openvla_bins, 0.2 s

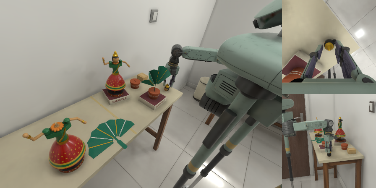R 198 -77 993, -11 79 60, 99 4 13, 38. Base. Camera 1377, 11 -79 -60

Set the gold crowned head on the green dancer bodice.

128 132 131 128 128 128 82 128 128 128
